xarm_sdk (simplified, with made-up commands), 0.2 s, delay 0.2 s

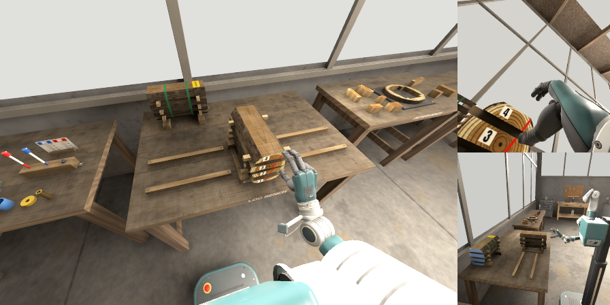R 376 -289 224, 99 1 -15, 15 0 99, 78, tips 15 -6 123, 23 87 125, 6 87 125, -10 42 62, -21 39 57. Base. Head -15 50. Camera 124 -24 647, 62 -16 -77, -26 -97 0
arm.set_servo_cartesian([375.9, -288.5, 223.6, 98.7, 0.0, 90.3])
arm.set_gripper_position(690)
arm.move_thumb(14.6, -5.9, 123.4)
arm.move_index(23.4, 87.5, 125.0)
arm.move_middle(6.4, 86.7, 124.9)
arm.move_ring(-10.0, 41.5, 62.4)
arm.move_little(-21.3, 39.0, 56.8)
base.move(0.0, 0.0, 0.0)
head.move(-15.0, 50.0)

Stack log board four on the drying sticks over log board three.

arm.set_servo_cartesian([314.9, -325.7, 224.7, 100.2, -0.5, 90.4])
arm.set_gripper_position(586)
arm.move_thumb(14.7, 5.0, 124.0)
arm.move_index(23.6, 87.2, 125.2)
arm.move_middle(6.1, 87.4, 124.4)
arm.move_ring(-10.0, 41.3, 65.2)
arm.move_little(-21.4, 39.0, 59.1)
base.move(0.1, -0.1, 0.0)
